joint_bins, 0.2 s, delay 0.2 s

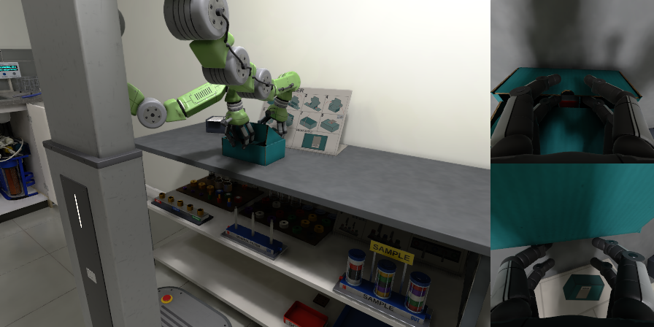R joints -8 45 12 35 163 112 61, 657 -30 71, -3 33 -94, -1 94 33, 60, tips 19 -38 147, 18 38 147, -18 38 147, -18 -38 146. L joints -31 -8 46 77 127 128 73, 485 -8 74, 23 0 -97, 0 100 0, 34, tips 18 25 146, 18 -25 147, -18 -25 147, -18 26 147. Torso joints 721. Base. Camera -468 -758 421, 75 57 -34, 61 -79 0

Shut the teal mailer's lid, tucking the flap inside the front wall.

127 104 161 146 108 168 105 121 128 128 128 128 127 128 128 128 128 128 128 128 128 128 128 128 128 128 128 70 128 128 128 128 128 128 128 128 128 128 128 129 128 128 128 128
